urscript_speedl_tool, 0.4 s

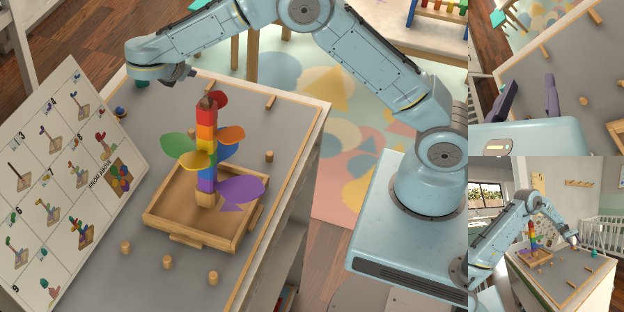R -88 894 1151, 38 67 64, 75 19 -64, 49. Base. Camera 1036, 1 71 70, 100 -1 0

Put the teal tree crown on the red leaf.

speedl(in_tool([-0.059, -0.109, 0.055, 0.73, 0.20, -0.80]), a=5)
rq_move(83)
set_base([0.000, 0.000, 0.000])
